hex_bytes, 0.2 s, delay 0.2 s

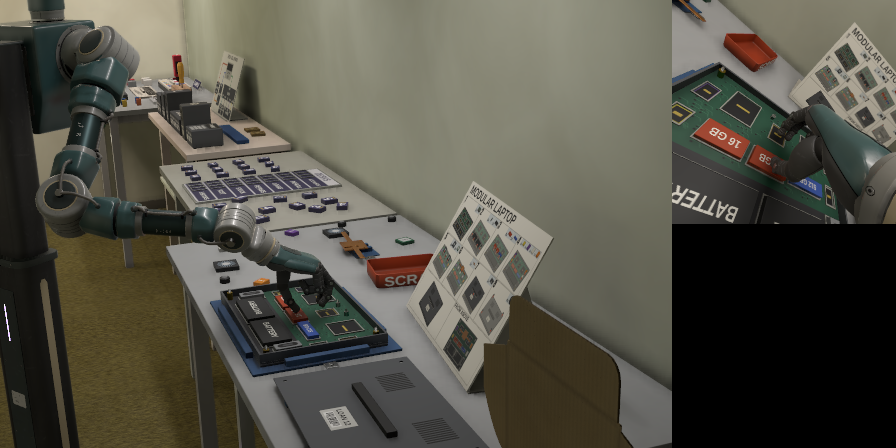R -84 660 1729, 16 99 5, 94 -17 30, 35, tips 16 22 123, 24 72 125, 6 72 125, -10 40 66, -22 39 59. Base. Camera 704, -1 28 96, 100 4 0

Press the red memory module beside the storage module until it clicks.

8037F980E8008008009FA7F780380D800800800800800800800800800800800800800800800
